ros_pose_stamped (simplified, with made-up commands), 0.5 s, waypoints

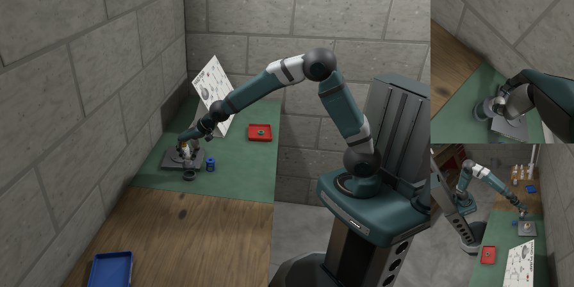R 490 -415 861, 3 -3 -100, 70 -71 4, 17, tips 16 32 123, 21 63 125, 4 64 125. Base. Camera 874 596 1572, -38 -77 -52, -90 44 0
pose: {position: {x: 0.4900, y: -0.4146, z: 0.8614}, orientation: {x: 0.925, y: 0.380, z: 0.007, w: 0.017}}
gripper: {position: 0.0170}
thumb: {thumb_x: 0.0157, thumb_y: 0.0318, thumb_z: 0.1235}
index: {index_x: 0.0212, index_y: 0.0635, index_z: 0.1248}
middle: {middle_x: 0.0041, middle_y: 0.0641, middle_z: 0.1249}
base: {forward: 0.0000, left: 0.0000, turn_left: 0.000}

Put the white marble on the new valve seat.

pose: {position: {x: 0.4842, y: -0.4438, z: 0.8931}, orientation: {x: 0.932, y: 0.361, z: 0.006, w: 0.018}}
gripper: {position: 0.0024}
thumb: {thumb_x: 0.0165, thumb_y: 0.0432, thumb_z: 0.1199}
index: {index_x: 0.0208, index_y: 0.0563, index_z: 0.1227}
middle: {middle_x: 0.0042, middle_y: 0.0580, middle_z: 0.1229}
